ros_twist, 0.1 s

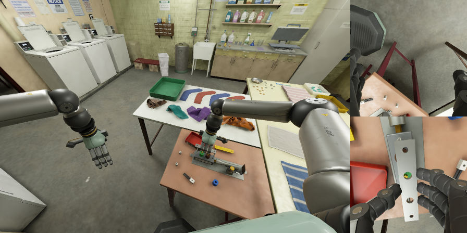R 501 -267 1009, -5 4 -100, -85 52 7, 20, tips 0 -19 144, 23 19 146, 0 19 147, -23 19 146. L 497 283 1132, 1 0 -100, 97 26 1, 126, tips 0 76 145, 23 -74 147, 0 -74 147, -23 -74 147. Base. Camera 138 -14 1657, 72 -12 -69, -16 -99 0

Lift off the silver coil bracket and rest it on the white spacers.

right_twist: {linear: {x: 0.020, y: 0.120, z: 0.009}, angular: {x: -0.08, y: 0.00, z: -1.25}}
right_gripper: {position: 0.005}
right_thumb: {thumb_x: 0.000, thumb_y: 0.000, thumb_z: 0.000}
right_index: {index_x: 0.000, index_y: 0.000, index_z: 0.000}
right_middle: {middle_x: 0.000, middle_y: 0.000, middle_z: 0.000}
right_ring: {ring_x: 0.000, ring_y: 0.000, ring_z: 0.000}
left_twist: {linear: {x: 0.000, y: 0.000, z: 0.000}, angular: {x: 0.00, y: 0.00, z: 0.00}}
left_gripper: {position: 0.126}
left_thumb: {thumb_x: 0.000, thumb_y: 0.000, thumb_z: 0.000}
left_index: {index_x: 0.000, index_y: 0.000, index_z: 0.000}
left_middle: {middle_x: 0.000, middle_y: 0.000, middle_z: 0.000}
left_ring: {ring_x: 0.000, ring_y: 0.000, ring_z: 0.000}
cmd_vel: {linear: {x: 0.000, y: 0.000}, angular: {z: 0.00}}
